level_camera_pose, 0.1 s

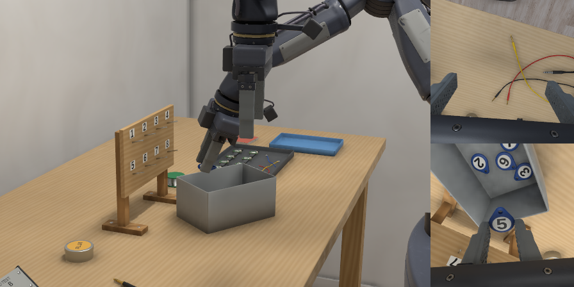R -17 442 1404, -37 93 10, 21 18 -96, 30. L 60 271 1076, 0 100 0, -18 0 -98, 110. Camera 578, 0 28 96, 100 -1 0
R496611601463593510521518404030 L515568519500600500482500402110

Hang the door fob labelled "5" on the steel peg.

R493610598458590513543532415000
